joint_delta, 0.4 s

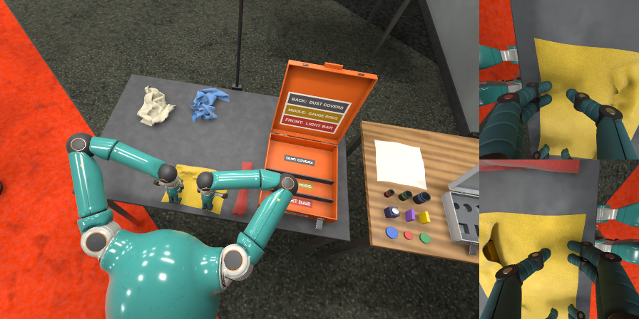R joints 120 57 -71 133 99 -90 -76, 355 -75 32, 1 -1 -100, -100 2 -1, 25, tips 0 -21 146, 12 20 147, -12 20 146. L joints 144 60 -100 132 -74 68 96, 358 74 31, 0 -1 -100, 100 -1 0, 21, tips 0 20 145, 12 -19 146, -12 -18 146. Torso joints 321. Base. Camera 21 -215 1124, 46 3 -89, 16 -99 5

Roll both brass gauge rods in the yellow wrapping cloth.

R497498498506495502507501t500500499i500500500m500500500 L497497498503494497506503t500502500i500498500m500498500 B500500500
